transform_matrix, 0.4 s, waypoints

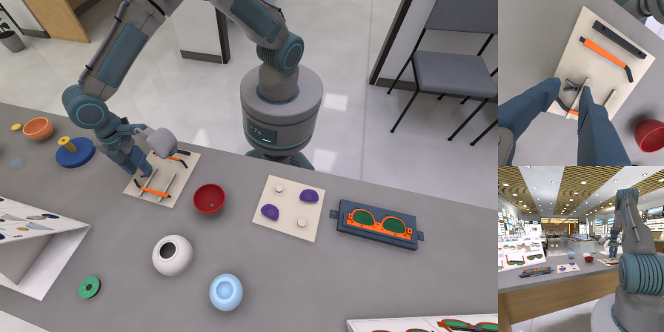R 605 -131 43, -7 12 -99, -41 90 14, 35. Base. Camera 761 366 644, -45 -33 -83, -54 84 -5
matrix: -0.909 -0.412 -0.067 0.605 -0.418 0.900 0.123 -0.131 0.010 0.140 -0.990 0.043; gripper: 0.035
base: 0.000 0.000 0.000

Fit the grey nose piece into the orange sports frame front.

matrix: -0.910 -0.410 -0.060 0.605 -0.415 0.902 0.119 -0.131 0.005 0.134 -0.991 0.024
